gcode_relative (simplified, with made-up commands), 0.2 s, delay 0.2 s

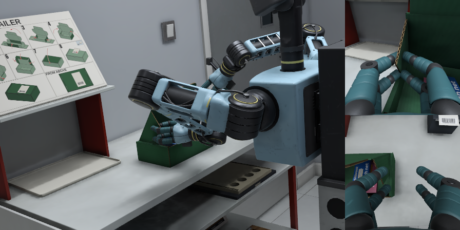R 484 -176 1022, 66 0 -75, -3 -100 -2, 47, tips 19 -32 131, 19 31 131, -19 33 131, -19 -30 131. L 515 85 963, 97 22 -6, 22 -98 4, 0, tips 19 6 130, 19 -7 130, -19 -10 130, -19 2 129. Base. Camera -554 1180 1412, 65 -72 -25, -76 -65 -11

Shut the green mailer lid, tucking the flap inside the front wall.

T1 G91 G1 X6.6 Y9.8 Z38.2 A-1.4 B3.2 C15.9 S48.8
T1 M100 (middle) 0.0 -1.1 0.0
